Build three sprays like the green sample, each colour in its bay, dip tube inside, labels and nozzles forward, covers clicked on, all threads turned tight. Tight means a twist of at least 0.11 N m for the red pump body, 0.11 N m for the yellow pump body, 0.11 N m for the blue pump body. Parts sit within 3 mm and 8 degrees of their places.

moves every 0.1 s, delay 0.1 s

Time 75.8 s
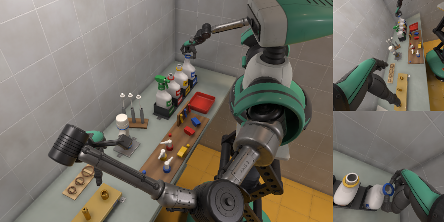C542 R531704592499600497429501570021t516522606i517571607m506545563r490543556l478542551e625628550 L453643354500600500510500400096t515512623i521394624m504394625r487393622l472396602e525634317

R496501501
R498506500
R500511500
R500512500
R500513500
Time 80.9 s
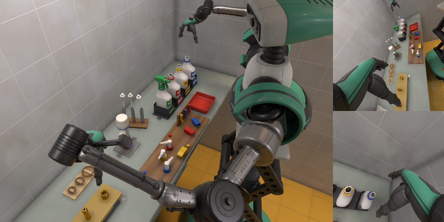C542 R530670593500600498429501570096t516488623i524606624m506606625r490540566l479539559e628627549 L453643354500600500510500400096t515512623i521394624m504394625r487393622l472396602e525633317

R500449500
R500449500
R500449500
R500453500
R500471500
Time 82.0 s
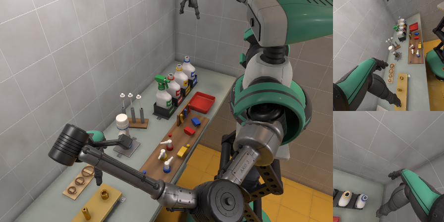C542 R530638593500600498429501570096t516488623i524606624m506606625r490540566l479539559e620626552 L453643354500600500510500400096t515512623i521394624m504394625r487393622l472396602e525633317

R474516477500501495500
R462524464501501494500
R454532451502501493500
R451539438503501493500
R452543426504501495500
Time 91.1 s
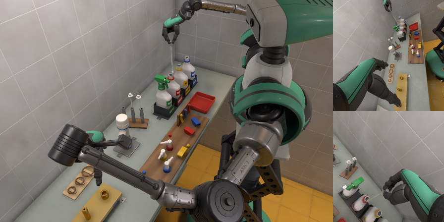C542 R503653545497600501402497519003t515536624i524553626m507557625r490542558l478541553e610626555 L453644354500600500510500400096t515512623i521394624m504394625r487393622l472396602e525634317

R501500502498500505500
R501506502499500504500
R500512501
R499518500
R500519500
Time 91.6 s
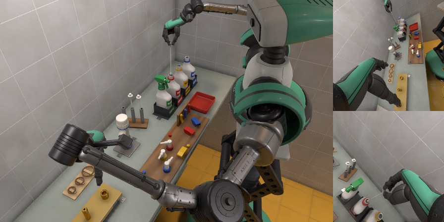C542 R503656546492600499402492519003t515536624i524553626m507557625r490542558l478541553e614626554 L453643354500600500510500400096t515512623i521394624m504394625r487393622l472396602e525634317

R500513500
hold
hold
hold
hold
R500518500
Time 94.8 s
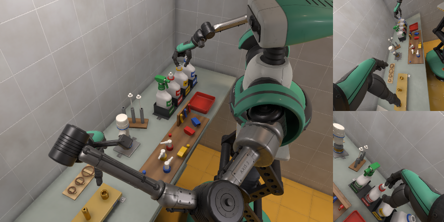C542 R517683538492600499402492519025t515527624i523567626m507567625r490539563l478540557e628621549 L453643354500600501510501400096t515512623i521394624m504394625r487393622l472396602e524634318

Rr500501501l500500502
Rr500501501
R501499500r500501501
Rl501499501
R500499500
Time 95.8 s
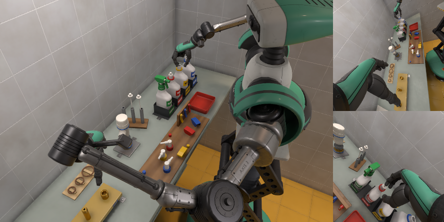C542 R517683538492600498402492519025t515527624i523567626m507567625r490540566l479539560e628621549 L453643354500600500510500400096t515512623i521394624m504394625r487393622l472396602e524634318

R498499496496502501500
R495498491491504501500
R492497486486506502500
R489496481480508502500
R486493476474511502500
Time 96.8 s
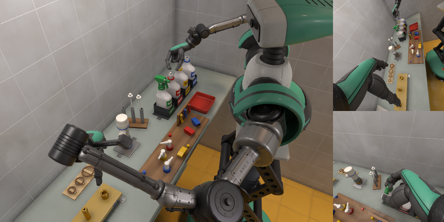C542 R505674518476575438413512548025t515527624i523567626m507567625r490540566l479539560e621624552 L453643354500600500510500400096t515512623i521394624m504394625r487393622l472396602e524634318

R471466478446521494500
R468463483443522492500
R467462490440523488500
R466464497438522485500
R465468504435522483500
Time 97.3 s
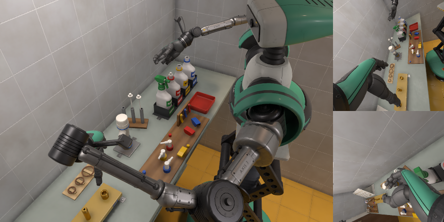C542 R488653507448498415438570536025t515527624i523567626m507567625r490540566l479539560e611629555 L453643354500600500510500400096t515512623i521394624m504394625r487393622l472396602e524634318

R465474510434521480500
R466482514433520478500
R467490515432518477500
R469499515432517476500
R472507513433516475500
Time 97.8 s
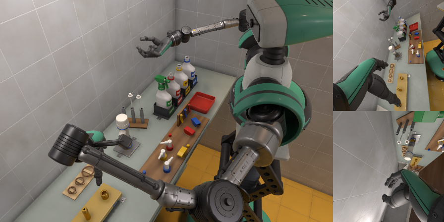C542 R468640515414454480468581450025t515527624i523567626m507567625r490540566l479539560e599634556 L453643354500600500510500400096t515512623i521394624m504394625r487393622l472396602e524634318

R475513508435515474500
R478519503437514474500
R482522497440514474500e478506497
R486524492443513475500e479508496
R489524488446512476500
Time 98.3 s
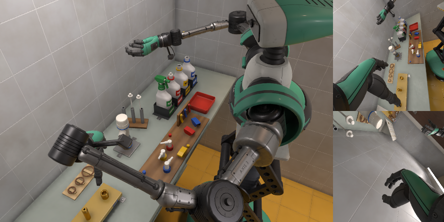C542 R454650520407512534466499406025t515527624i523567626m507567625r490540566l479539560e586635556 L453643354500600500510500400096t515512623i521394624m504394625r487393622l472396602e525634318

R492522485450511477500
R494520482455511478500
R496516481461510479500e484500496
R498514480466509481500e485498496
R499510482470508483500
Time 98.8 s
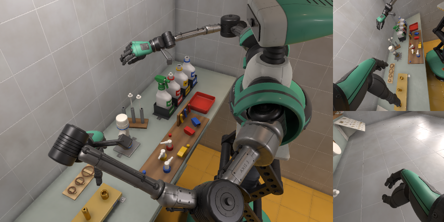C542 R451664511431571513436448443025t515527624i523567626m507567625r490540566l479539560e577638554 L453644354500600500510500400096t515512623i521394624m504394625r487393622l472396602e525634317

R501509484475507486500
R501506487481506489500
R501505490486504491500
R500502494491502494500
R500500497496501498500
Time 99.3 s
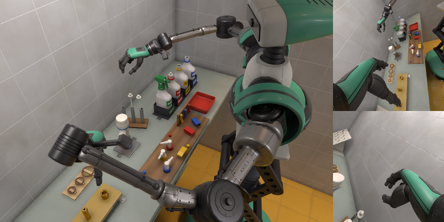C542 R452669502450586486418448474025t515527624i523567626m507567625r490540566l479539560e572639552 L453643354500600500510500400096t515512623i521394624m504394625r487393622l472396602e525634317

hold
R501500500500500500500
hold
hold
R499509500502500495500t500501500i500499500m500499500
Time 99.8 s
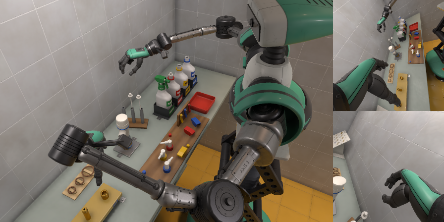C542 R452669501452586483417449477025t515527624i523567626m507567625r490540566l479539560e572639552 L453643354500600500510500400096t515512623i521394624m504394625r487393622l472396602e525634317

R498520500504500488500
R497529499505500483500
R496534499506500480500e477496490
R497536499506499480500e473497487
R497532499506499482500
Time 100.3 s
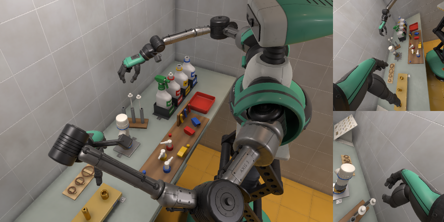C542 R451683501476597490407474474023t515528624i523566626m507566625r490540566l479539560e564638549 L453643354500600500510500400096t515512623i521394624m504394625r487393622l472396602e525634317

R498527499505500485500
R498520500504500489500
R500511500502500494500
hold
hold
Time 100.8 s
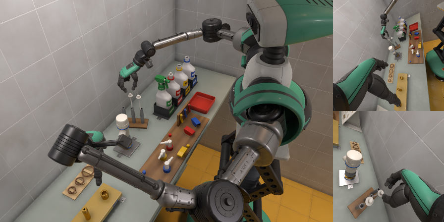C542 R451694501497600496404496472023t515528624i523566626m507566625r490540566l479539560e554639543 L453644354500600500510500400096t515512623i521394624m504394625r487393622l472396602e525634317

hold
R500510500500501499500
R500519499t500502500i500496500m500498500
R500518499t500504500i500494500m500495500
R499511500t500504500i500494500
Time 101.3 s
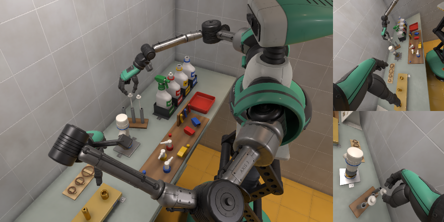C542 R452699501498600496404497473020t515529624i524564626m507565625r490540566l479539560e554640542 L453643354500600500510500400096t515512623i521394624m504394625r487393622l472396602e525634317

R500505500t500504500i500494499m500495500
Rt500504500i500494500m500495500
Rt500504500i500495500m500495500
Rt500499500i500495500m499500500
Rt500502499i500498499m499499499
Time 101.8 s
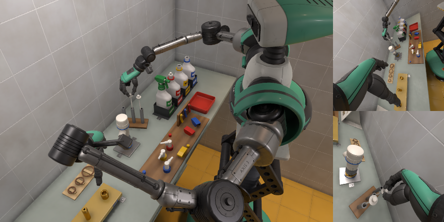C542 R452701501498600496404497473009t515533625i524555626m507558626r490540566l479539560e553641542 L453643354500600500510500400096t515512623i521394624m504394625r487393622l472396602e525634317

Rt500507498i499498498m500497498r500500499l500500499
Ri499499499m500497499r500500497l500500497
Rt501505499
Rt501502499i499496499r500500497l500500497
Rt501502500r500501498l500501498
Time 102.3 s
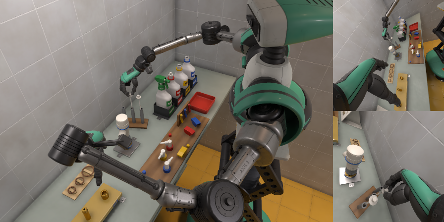C542 R452701501498600496404497473006t515535624i524557626m506556624r490540563l479539557e553641542 L453643354500600500510500400096t515512623i521394624m504394625r487393622l472396602e525634317

R500497500r500501498
R500485501
R500470501
R500460501t501504499i500496499m500499500e500482503
R500456501
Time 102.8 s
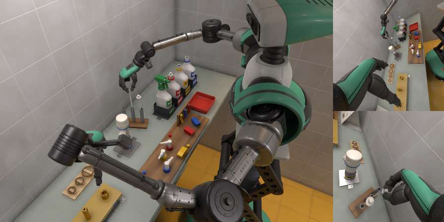C542 R451693501498600496404496473006t515534624i523555625m506555624r490541561l479540555e554639543 L453644354500600500510500400096t515512623i521394624m504394625r487393622l472396602e525634317

R500454501
R501456501
R503461505
R506465511
R511465521
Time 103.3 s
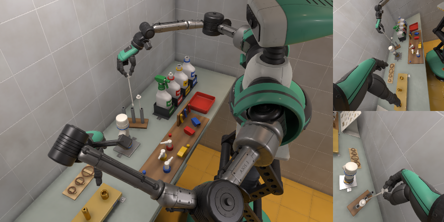C542 R452670503497600496404496473005t515535624i524555626m506555624r490541561l479540555e554631544 L453644354500600500510500400096t515512623i521394624m504394625r487393622l472396602e525634317

R517463529501500500500
R522463534t502505499i499496499e523486513
R525464535
R526467536
R528470537i499495498l500500499
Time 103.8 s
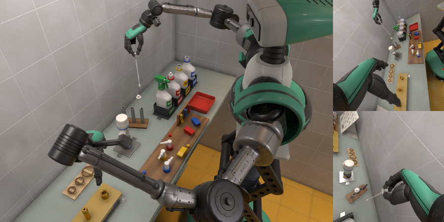C542 R463651519497600497404496473005t515535624i524555626m506555624r490541561l479540555e564625550 L453643354500600500510500400096t515512623i521394624m504394625r487393622l472396602e525633317

R529472537t502506498i498494498m500498500r500501499
R531475538501500499500t502507498r500501498l500501498
R533478538t503508498i498494498
R535480538t502506498i499494498r500501498
R537484538t502507498m500499499
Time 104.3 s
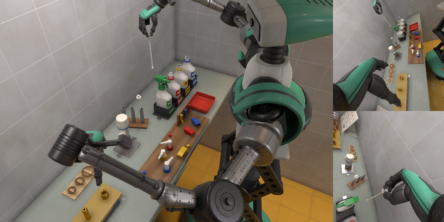C542 R479638539497600498404497473004t515535624i524555626m506554625r490542559l478541553e579623554 L453644354500600500510500400096t515512623i521394624m504394625r487393622l472396602e525633317

R538489538i499493498l500500499
R540495537t502506498i498494498
R541501536t502507498
R542509534501500500500t502505499l501500500
R541517531i499495498m500500501r500499501l501500501
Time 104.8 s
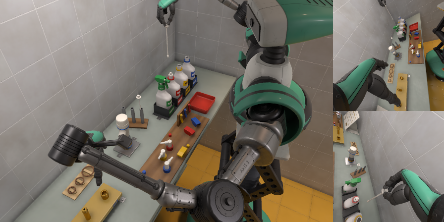C542 R500635558497600498404497473004t515535624i524555626m506553624r490542558l478541552e596625557 L453643354500600500510500400096t515512623i521394624m504394625r487393622l472396602e525633317

R537526525
R531532519
R520533512
R510528506e514504497
R503517502e506504500
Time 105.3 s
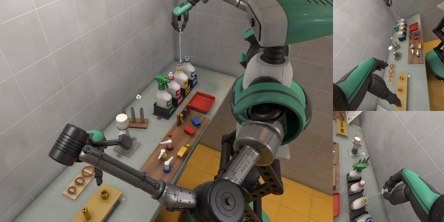C542 R516650569497600499404497473004t515535624i524554626m506554625r490542559l479541553e615627554 L453643354500600500510500400096t515512623i521394624m504394625r487393622l472396602e525633317

R501506500e501503500
hold
hold
R500499500502500502500
R499500500502500504500
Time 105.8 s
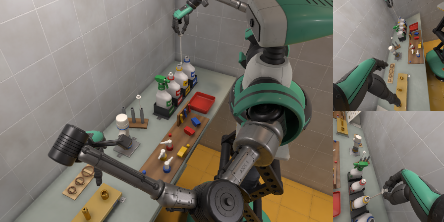C542 R517652569497600499404497473004t515535624i524554626m506554625r490542559l479541553e617628554 L453643354500600500510500400096t515512623i521394624m504394625r487393622l472396602e525634317

R499505500502500504500
R500512500
R500518500500500500500
R500519501
R500512501t503506499m500499499l500500501
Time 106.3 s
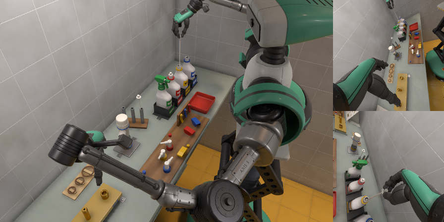C542 R516657569493600501404494473004t515535624i524554626m506554625r490542559l479541553e620628553 L453643354500600500510500400096t515512623i521394624m504394625r487393622l472396602e525634317

R500505500
hold
hold
R500518500
R500537500499500499500
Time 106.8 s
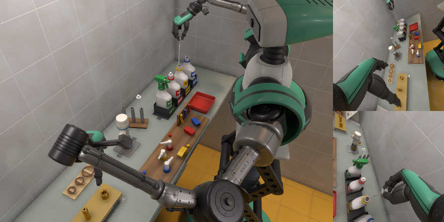C542 R516661569493600501404494473004t516535625i524555626m506553624r490541559l479541554e620628552 L453643354500600500510500400096t515512623i521394624m504394625r487393622l472396602e525634317

R500546501
R500545501
R500545501499500500500
R501545500
R501543500499500499500
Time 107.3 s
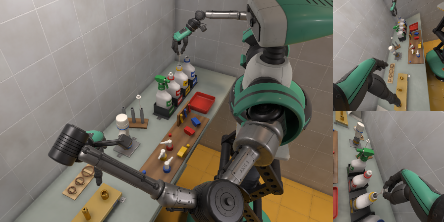C542 R516685570495600499404494473004t516535625i524555626m506553624r490541559l479541554e620629552 L453643354500600500510500400096t515512623i521394624m504394625r487393622l472396602e525634317

R500539500
R499527500
R500515501
R500506500
hold
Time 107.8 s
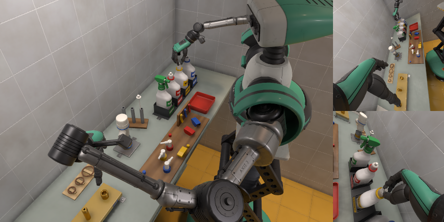C542 R516700570495600498404495473004t516535625i524555626m506553624r490541559l479541554e617630553 L453643354500600500510500400096t515512623i521394624m504394625r487393622l472396602e525634317

hold
hold
R500500500t501504499i499496499
Rt500501500i500499500
Rt500499500i500501500m500501500
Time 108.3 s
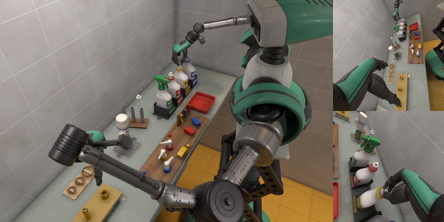C542 R516700570495600498404495473004t516535625i524555626m506553624r490541559l479541554e617630554 L453643354500600500510500400096t515512623i521394624m504394625r487393622l472396602e525634317

R501498500i500500499
R501489500i500501500m500501500
R499479498t500499500i500501500m500502500
R492474488t500495500i500505500m500506500
R484474477t500492499i499510499m500510500r500500502l500499502
